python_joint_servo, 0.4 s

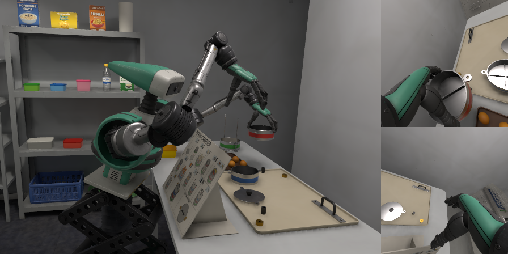R joints 130 37 -57 97 81 -115 55, 495 -136 1168, 0 0 -100, 100 0 0, 96, tips 15 -12 123, 21 106 124, 4 106 125, -13 107 122, -28 104 102. L joints 75 68 -24 87 84 -88 -12, 578 425 968, 1 0 -100, -92 38 -1, 96, tips 16 24 117, 21 -115 119, 4 -115 121, -13 -112 119, -28 -104 102. Torso joints 124. Base. Camera 516 -1195 1312, -18 96 -21, 98 20 3
right.servo_j([2.271, 0.651, -0.998, 1.696, 1.416, -2.009, 0.955])
right.gripper.move(0.096)
right.move_thumb(0.015, -0.012, 0.123)
right.move_index(0.021, 0.106, 0.124)
right.move_middle(0.004, 0.106, 0.125)
right.move_ring(-0.013, 0.107, 0.122)
right.move_little(-0.028, 0.104, 0.102)
left.servo_j([1.312, 1.194, -0.427, 1.527, 1.460, -1.531, -0.213])
left.gripper.move(0.096)
left.move_thumb(0.016, 0.024, 0.117)
left.move_index(0.021, -0.115, 0.119)
left.move_middle(0.004, -0.115, 0.121)
left.move_ring(-0.013, -0.112, 0.119)
left.move_little(-0.028, -0.104, 0.102)
torso.move(0.124)
base.move(0.000, 0.000, 0.000)

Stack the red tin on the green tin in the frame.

right.servo_j([2.265, 0.655, -0.999, 1.701, 1.415, -2.006, 0.956])
left.servo_j([1.191, 1.462, -0.349, 1.489, 1.521, -1.470, -0.115])
left.move_thumb(0.011, 0.007, 0.122)
left.move_index(0.020, -0.095, 0.125)
left.move_middle(0.004, -0.103, 0.123)
left.move_ring(-0.011, -0.104, 0.121)
left.move_little(-0.028, -0.106, 0.101)
torso.move(0.126)
